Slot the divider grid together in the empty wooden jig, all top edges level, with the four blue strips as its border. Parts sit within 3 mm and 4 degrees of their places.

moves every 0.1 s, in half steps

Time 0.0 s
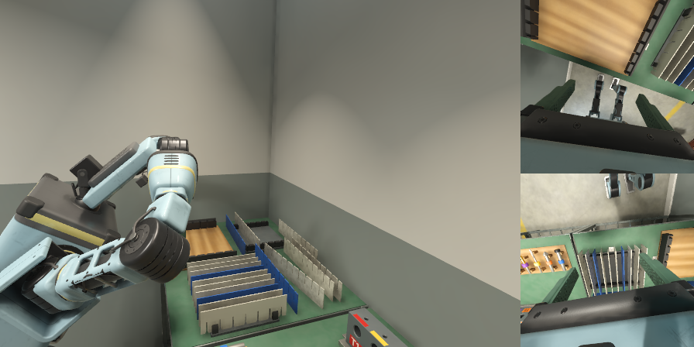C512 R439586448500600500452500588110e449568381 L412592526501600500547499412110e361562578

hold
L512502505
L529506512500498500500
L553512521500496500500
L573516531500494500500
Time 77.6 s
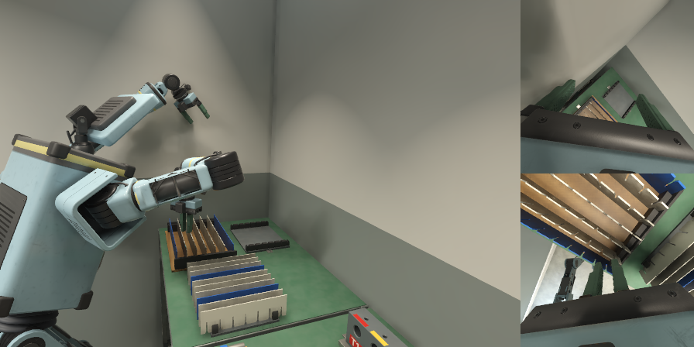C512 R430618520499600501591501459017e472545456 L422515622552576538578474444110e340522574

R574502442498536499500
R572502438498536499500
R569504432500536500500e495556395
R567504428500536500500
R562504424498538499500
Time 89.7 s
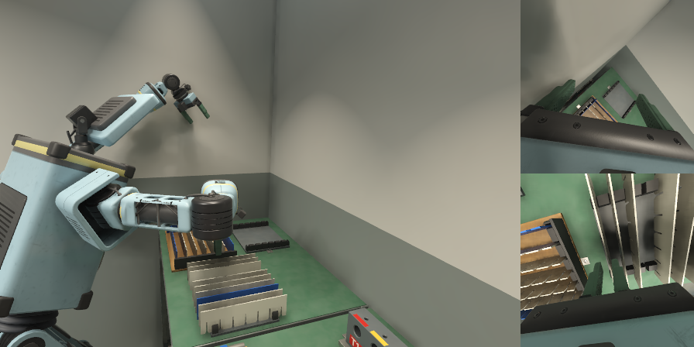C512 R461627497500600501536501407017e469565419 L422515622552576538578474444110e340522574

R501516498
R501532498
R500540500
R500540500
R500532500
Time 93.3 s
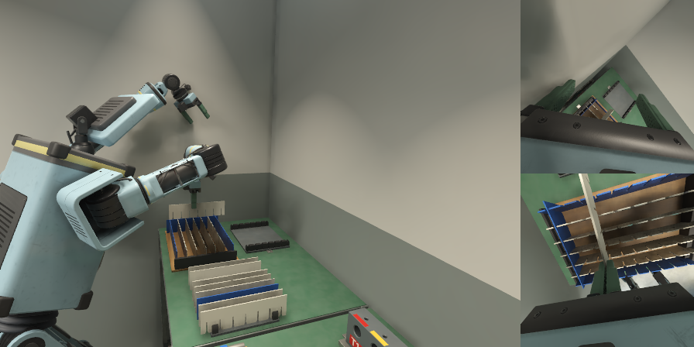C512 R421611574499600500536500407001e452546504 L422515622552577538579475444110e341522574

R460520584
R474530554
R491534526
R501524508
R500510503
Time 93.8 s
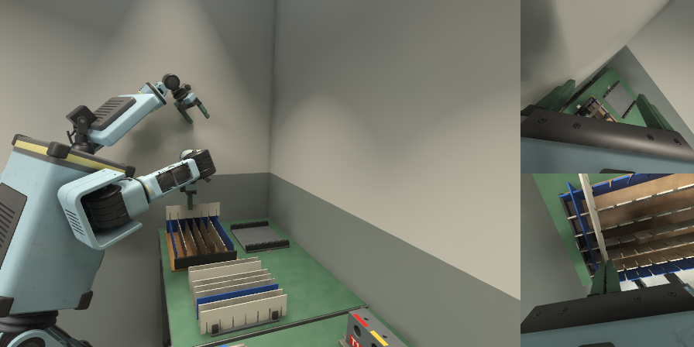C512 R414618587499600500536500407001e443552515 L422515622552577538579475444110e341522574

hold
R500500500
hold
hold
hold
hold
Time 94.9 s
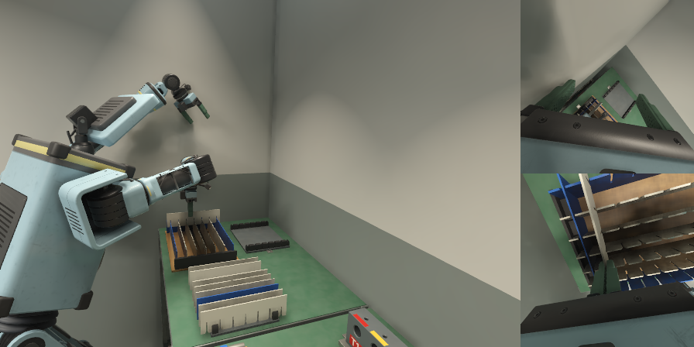C512 R414628587499600500536500407001e443556516 L422515622552576538579474444110e341522574

R500542500
R500540500
R500538500
R500526500
R500516500
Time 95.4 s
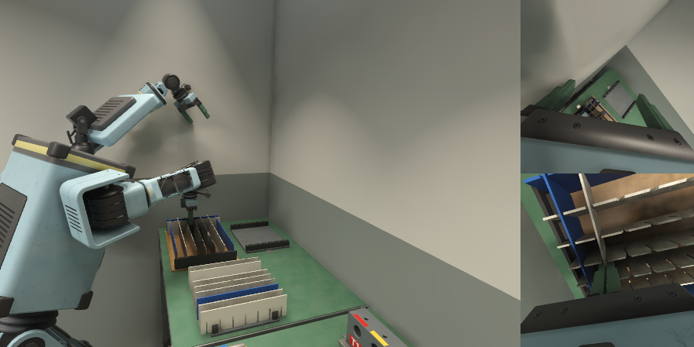C512 R415637587499600500536501407001e443562517 L422515622552576538579474444110e341522574

R500508500
hold
hold
R498500499500500500516
hold
R500500500
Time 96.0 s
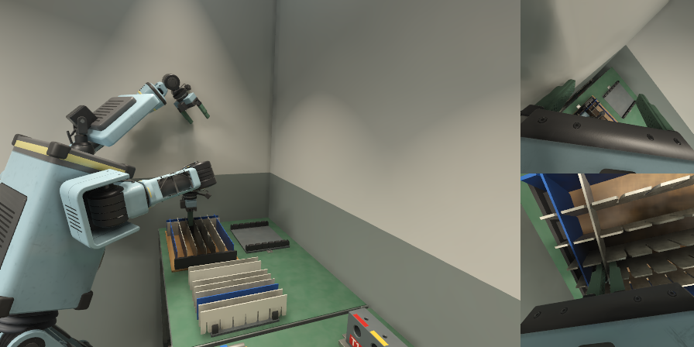C512 R414637587499600500536501407016e443562517 L422515622552576538578474444110e341522574

hold
R500486500
R500464500
R502440494e503458490
R508424481
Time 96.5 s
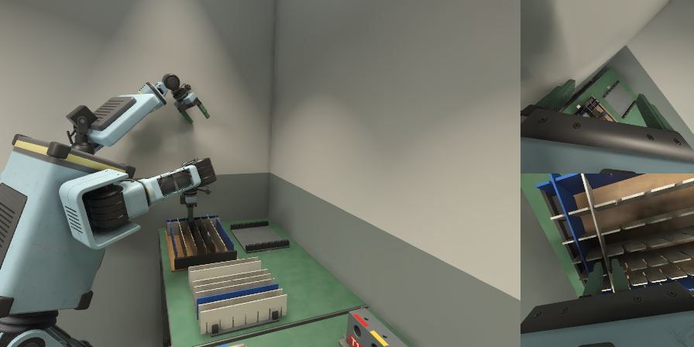C512 R415630587499600500536501407017e443558516 L422515622552576538579474444110e341522574

R520430459
R533456431
R543482413
R547494406
R548500401
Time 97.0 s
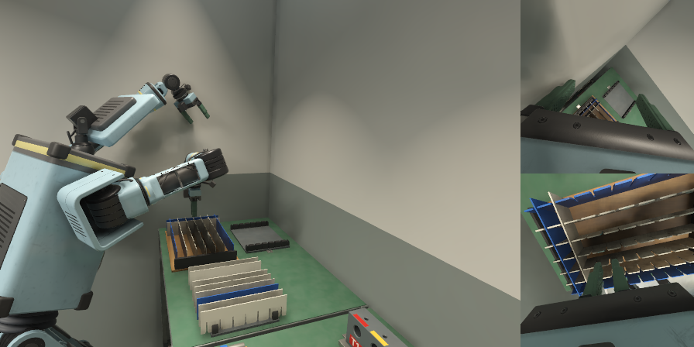C512 R424620569499600501536501407017e457548499 L422515622552576538578474443110e341522574

R546502400
R546500400
R546500400e538494403
R548500401
R546500403
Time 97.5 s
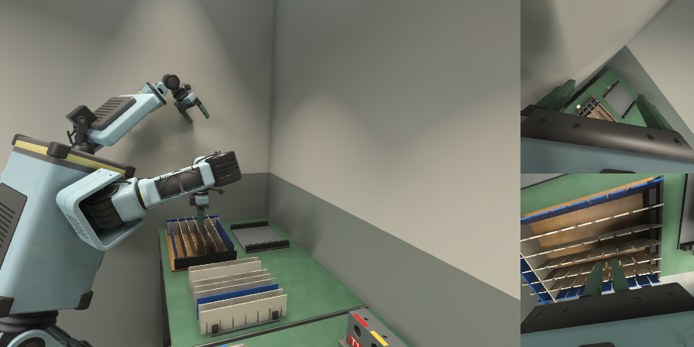C512 R438620542500600501536501407017e470547473 L422515622552576538578474443110e340522574

R545502402
R546500400
R548500401e507522385
R546502403e498526385
R546500403e490534386
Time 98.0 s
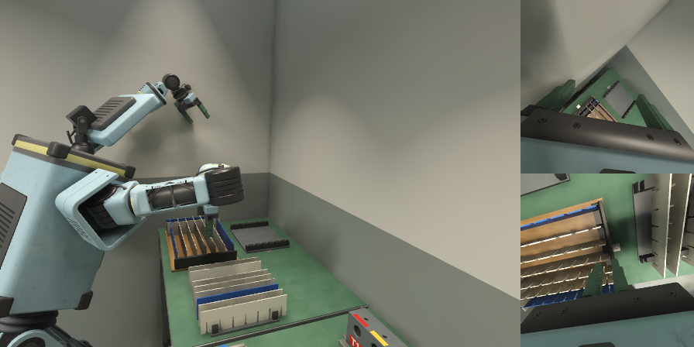C512 R451620515500600501536501407017e473553441 L422515622552576538578474444110e341522574

R546500403e482546382
R545506404e473550390
R541516409
R533524431
R520532462
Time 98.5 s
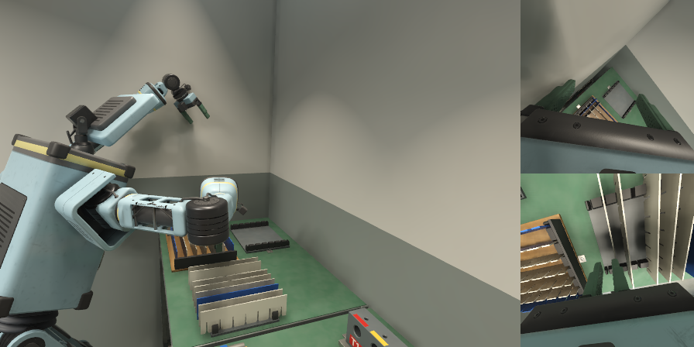C512 R463623492500600501536501407017e467567414 L422515622552576538578474444110e340522574

R509528484
R503516497
R500504500
R500500500
hold
hold
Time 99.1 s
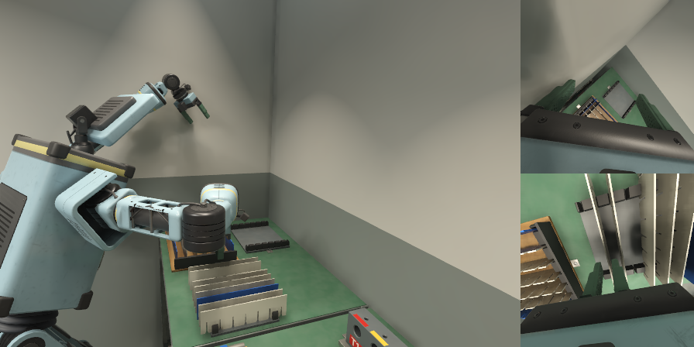C512 R464626489500600500536500407017e466569412 L422515622552576538578474444110e340522574

R500516500
R498532499
R498540499
R500540500
R502532501
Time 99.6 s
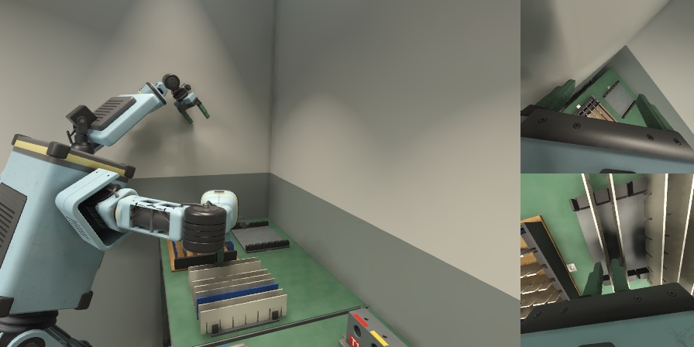C512 R464634489500600500536500407017e466569412 L422515622552576538578475444110e340522574

R500520500
R500510500
hold
hold
hold
R500500500500500500482
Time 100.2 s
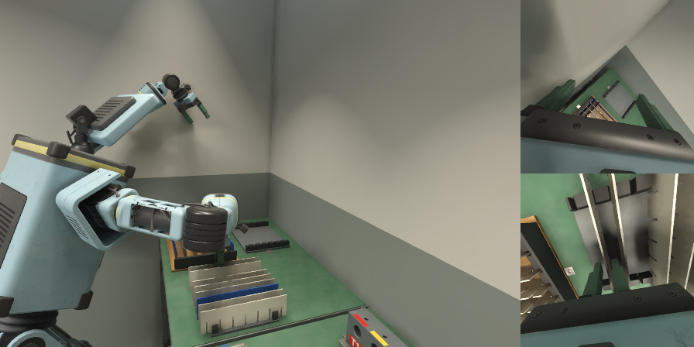C512 R464637490500600501536501407017e466570413 L422515622552576538578474444110e340522574

hold
hold
R500500500
R500490500
R500474500
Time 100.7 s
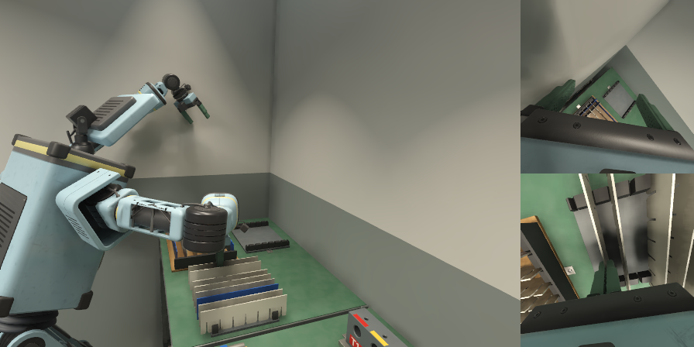C512 R464636489500600500536500407001e466570412 L422515622552576538578474444110e340522574

R500448500
R500424500
R495410509
R488410524
R478430547
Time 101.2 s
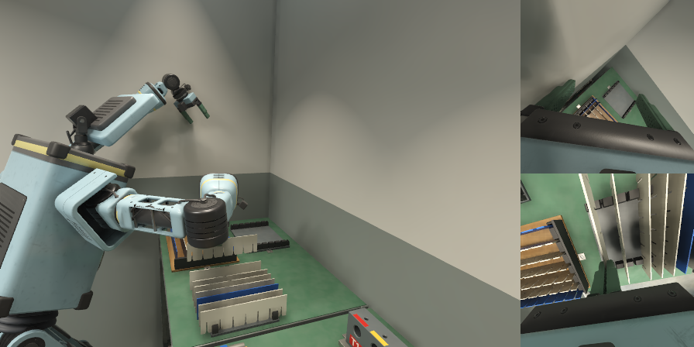C512 R462614493500600501536501407001e467566414 L422515622552576538578475444110e340522574

R466460574
R457484593e530444600
R453494602e524444613
R451498600e515448615
R451500600
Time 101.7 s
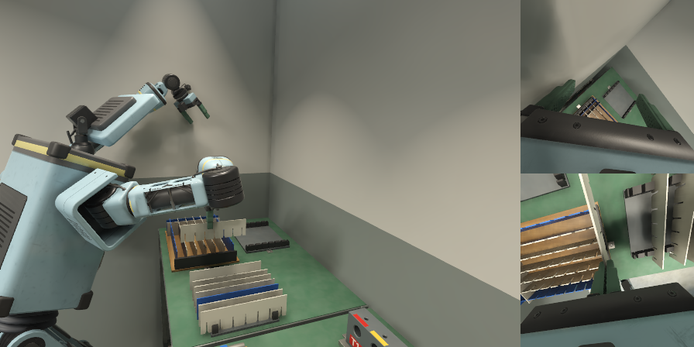C512 R449611518500600500536500407001e473552441 L422515622552576538578475444110e340522574

R451500600
R452502599
R452500599
R451500600e474482610
R451500600e467484606
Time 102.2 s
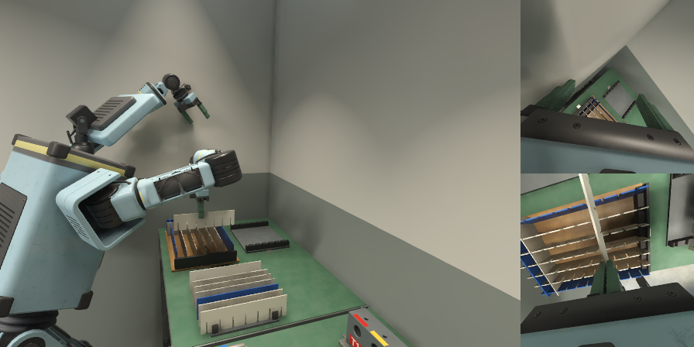C512 R435611545500600500536500407001e469546472 L422515622552577538579475444110e340522574

R453498602e460490605
R454498600
R451500600
R452508596
R457516590
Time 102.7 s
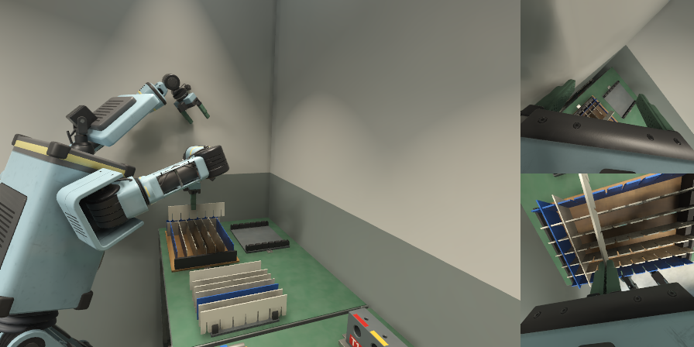C512 R421612571499600500536500407001e456546499 L422515622552577538579475444110e341522574

R469524571
R483532538
R495530515
R502516504
R502506501
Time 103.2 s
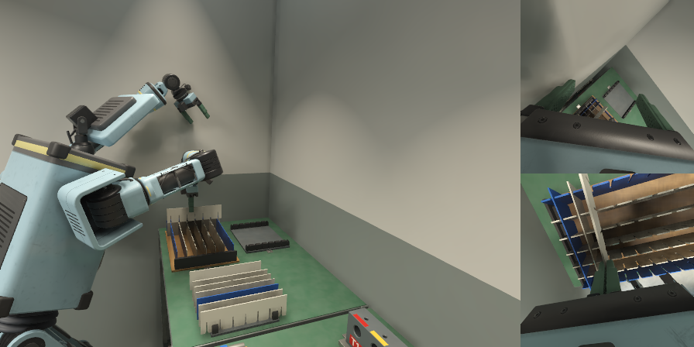C512 R418618579499600500536500407001e450551509 L422515622552576538578475444110e341522574

hold
hold
hold
hold
R500516500
R500532500
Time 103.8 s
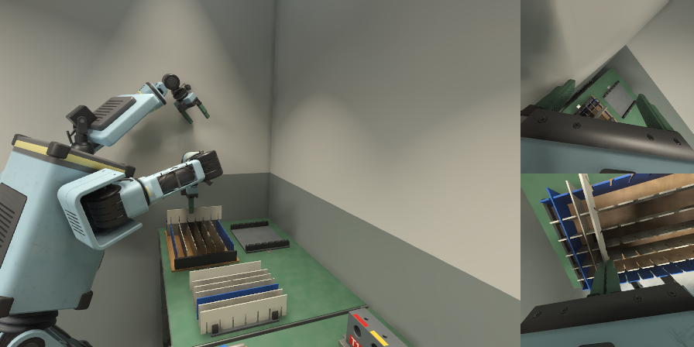C512 R418621579499600500536500407001e450551509 L422515622552576538578474444110e340522574

R500542500
R500542500
R500546500
R500544500
R500540500
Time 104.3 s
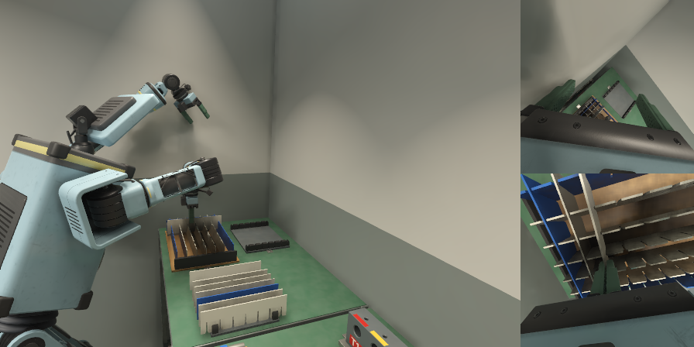C512 R418632579499600500536500407001e450558510 L422515622552576538579474444110e340522574

R500536500
R500528500
R500516500e497502503
R500506500
hold
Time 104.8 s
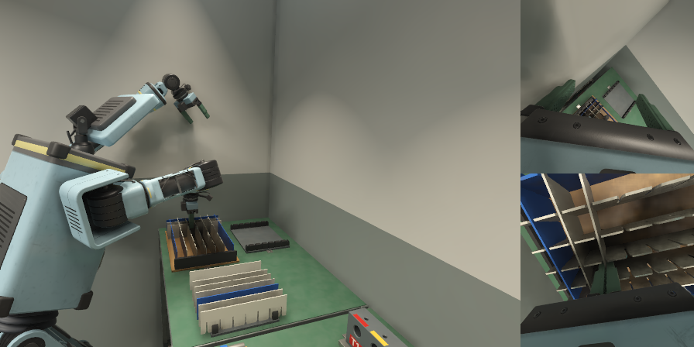C512 R418637579499600500536501407001e450560511 L422515622552576538578474444110e340522574

hold
R500500500500500500516
hold
hold
hold
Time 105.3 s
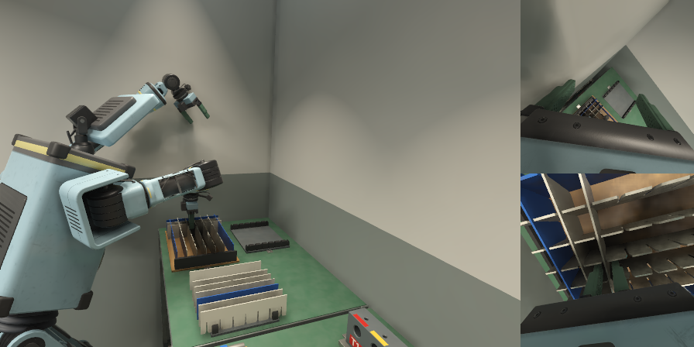C512 R418637579499600500536501407017e450560511 L422515622552576538578474444110e340522574

R500496500
R500476500
R501452498
R506432487
R513426472
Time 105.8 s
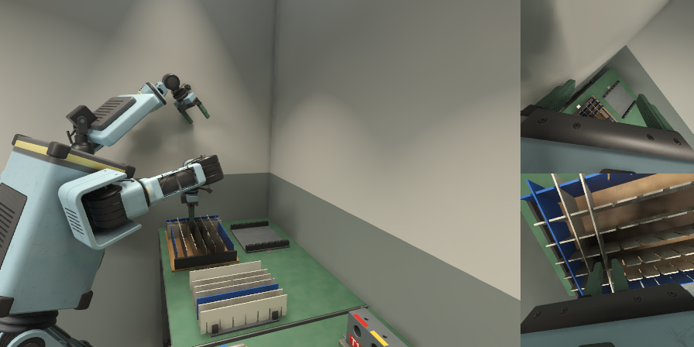C512 R419626577499600501536501407017e451555509 L422515622552576538578474444110e340522574

R524442447
R537468423
R545488407
R546498403e550486408
R546500403
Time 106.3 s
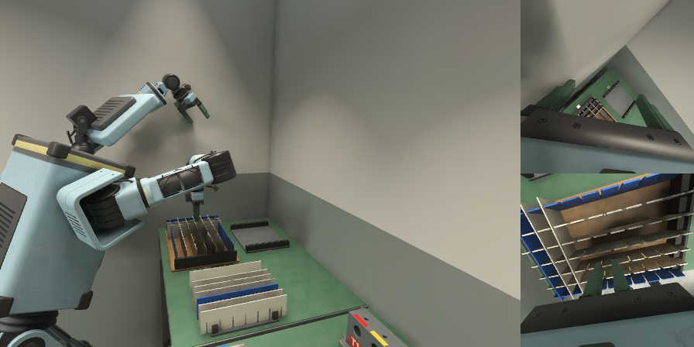C512 R430620555500600501536501407017e463549489 L422515622552576538578475443110e340522574

R546500403
R546502403
R546500403
R546500403
R545500402e514514388
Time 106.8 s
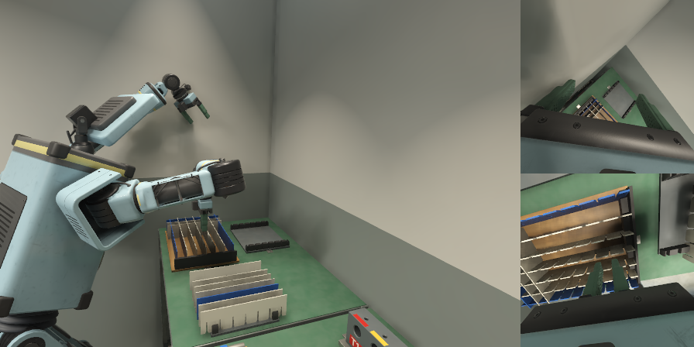C512 R443620529500600501536501407017e473551461 L422515622552576538578474443110e340522574

R546500403e505514386
R546502403
R545502402
R546500403
R546500403
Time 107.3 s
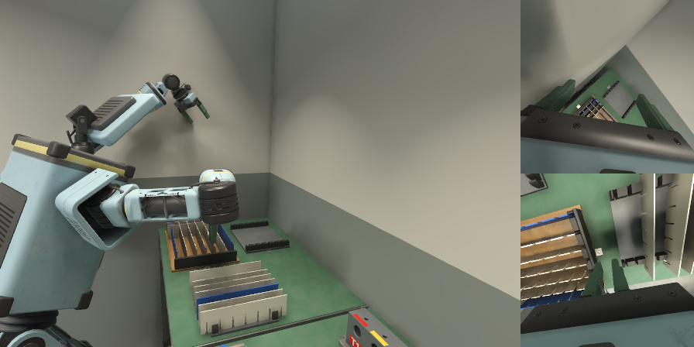C512 R456620503500600501536501407017e472559429 L422515622552576538578474443110e340522574

R545502404
R543510410
R539520420
R526528446
R512532474
